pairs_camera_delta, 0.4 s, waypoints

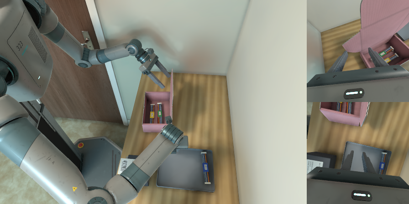R 93 224 985, 11 39 91, 99 -3 -10, 34. L 69 -122 1188, 67 65 36, -40 72 -56, 84. Base. Camera 1794, -5 -62 -78

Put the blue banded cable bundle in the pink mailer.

R: position x=+158 y=+73 z=-11 rotation rx=-0.1 ry=+1.5 rz=-1.5 | L: position x=+0 y=+0 z=+0 rotation rx=-0.1 ry=+0.0 rz=+0.0 | base forward=+0 left=+0 turn_left=+0.0
